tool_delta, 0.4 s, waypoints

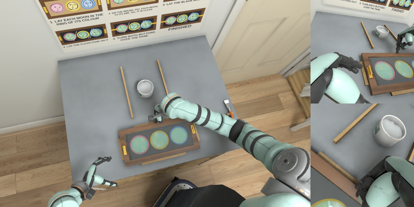R 66 940 278, -6 88 -48, -21 46 86, 0, tips 18 37 68, 13 48 107, 5 37 62. L -103 869 71, 80 58 10, 32 -27 -91, 81, tips 13 10 103, 18 -89 104, 3 -89 106. Base. Camera 980, 6 93 36, 100 -6 0

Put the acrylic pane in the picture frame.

R486480482493509504500t500500500i509467482m500500500 L500503500500500500500t500500500i500500500m500501500 B500500500
